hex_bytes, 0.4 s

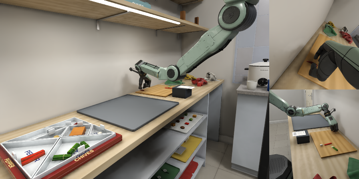R 58 303 1399, -19 97 15, 61 0 79, 8, tips 22 37 129, 24 76 131, 8 52 89, -13 48 80. Base. Camera 333, -1 21 98, 100 4 0

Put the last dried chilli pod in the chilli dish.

7E27F9889800800800E727FF7F08007FB8157F8800800800800800800800800800
